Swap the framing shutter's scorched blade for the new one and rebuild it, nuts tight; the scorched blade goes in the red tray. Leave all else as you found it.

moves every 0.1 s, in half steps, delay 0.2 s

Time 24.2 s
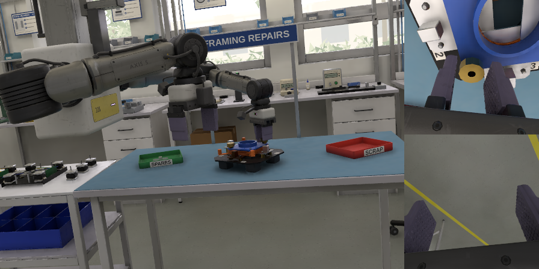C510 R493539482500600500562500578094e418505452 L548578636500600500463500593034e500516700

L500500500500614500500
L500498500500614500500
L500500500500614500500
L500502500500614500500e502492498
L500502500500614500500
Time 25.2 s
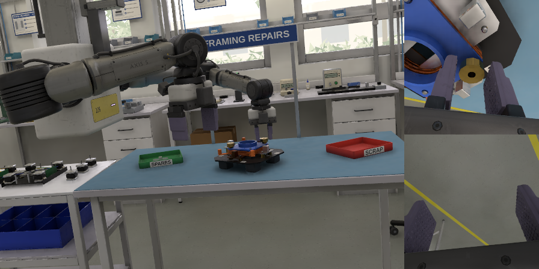C510 R493539482500600500562500578094e418505452 L548578636500600500599500489034e500515700

L500502500500614500500e500496500
L500500500498614500500
L500498500498614500500
L500502500500614500500e500496500
L500502500500612500500
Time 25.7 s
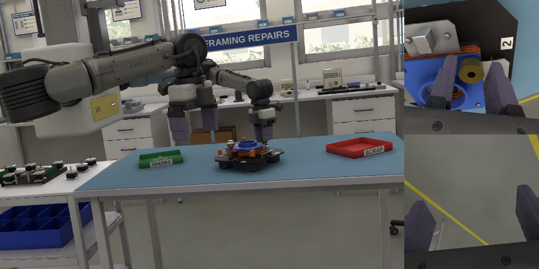C510 R493539482500600500562500578094e418505452 L548578636500600500541500409034e500514700

L500500498500614500500
L500500500500614500500e500498500
L500500500500590500500
L500500500500546500500
hold
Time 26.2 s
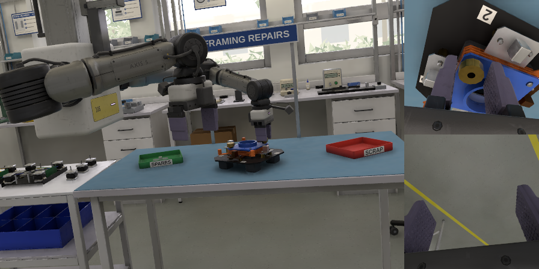C510 R493539482500600500562500578094e418505452 L548578636500600500445500417034e500513699

hold
hold
L500500500500498500466
hold
hold
hold
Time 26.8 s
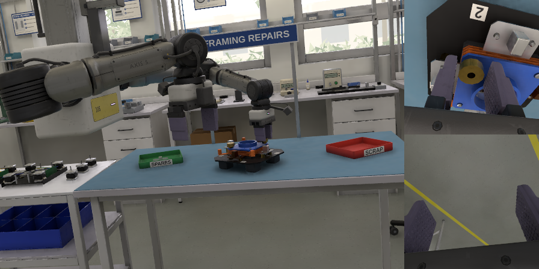C510 R493539482500600500562500578094e418505452 L548578636500600501436500423034e500513699

hold
hold
L500500500500476500500
L500500500500432500500
L500500500500400500500e500500500
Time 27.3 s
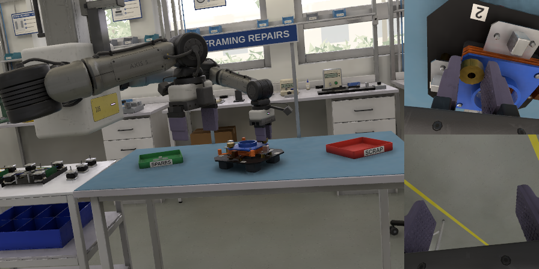C510 R493539482500600500562500578094e418505452 L548578636500600501437500422026e500513699

L500500500500388500500
L500500500500386500500e502498498
L500498500500386500500
L500498500500386500500
L500498500500386500500e500500500
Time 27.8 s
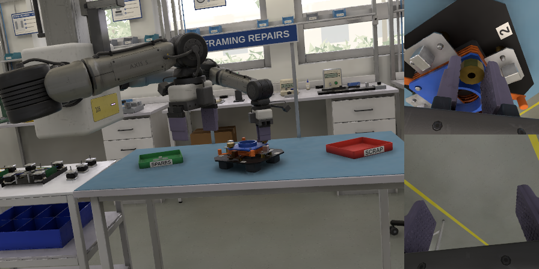C510 R493539482500600500562500578094e418505452 L548578636500600500523500403026e500513699

L500498500500386500500
L500498500500386500500
L500498500500386500500
L500498500500386500500e500500500
L500498500500386502500
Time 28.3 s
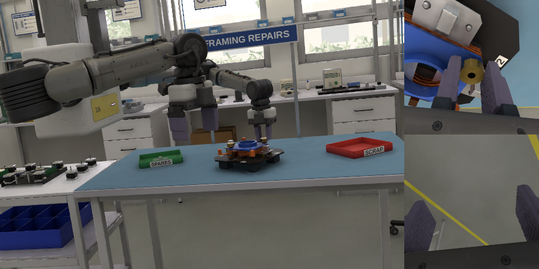C510 R493539482500600500562500578094e418505452 L548578636500600500595500469026e500514700

L500498500500386502500
L500498500500386500500e502500498
L500498500500386502500
L500498500500386502500
L500498500500386500500e500500500
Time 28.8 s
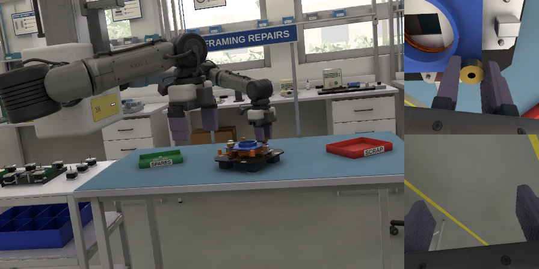C510 R493539482500600500562500578094e418505452 L548578636500600500575500566026e500515700

L500498500500386500500
L500498500500386502500
L500496500500386502500
L500496500500388500500e500500500
L500496500500386500500
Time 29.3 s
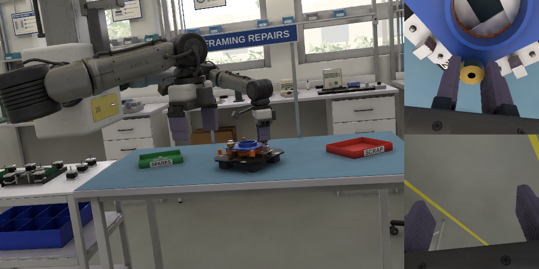C510 R493539482500600500562500578094e418505452 L548578636500600500482500598026e500516700

L500496500500386500500
L500496500500386500500e502500498
L500496500500386502500
L500496500500386502500
L500496500500386500500e500502500
